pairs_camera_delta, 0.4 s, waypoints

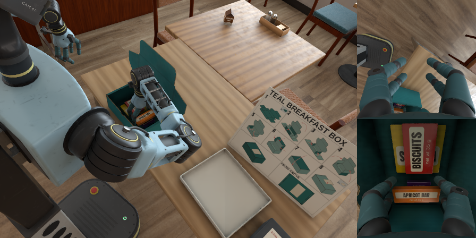R -155 -23 1061, -11 60 80, 75 -47 46, 74, tips 18 -47 132, 19 43 134, -19 55 132, -19 -56 131. L -466 -276 1074, -3 50 86, 31 -82 49, 39, tips 19 28 131, 19 -28 131, -19 -28 131, -19 28 131. Base. Camera 899, 11 -59 -80

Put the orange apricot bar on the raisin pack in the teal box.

R: position x=-1 y=+8 z=+10 rotation rx=+0.3 ry=+0.0 rz=+0.0 grip=+1 thumb thumb_x=+0 thumb_y=+0 thumb_z=+0 index index_x=+0 index_y=+0 index_z=+0 middle middle_x=+0 middle_y=-13 middle_z=+2 ring ring_x=+0 ring_y=+13 ring_z=+2 | L: position x=+0 y=+0 z=+0 grip=+1 thumb thumb_x=+0 thumb_y=+0 thumb_z=+0 index index_x=+0 index_y=+0 index_z=+0 middle middle_x=+0 middle_y=-1 middle_z=+0 ring ring_x=+0 ring_y=+0 ring_z=+0 | base forward=+0 left=+0 turn_left=+0.0
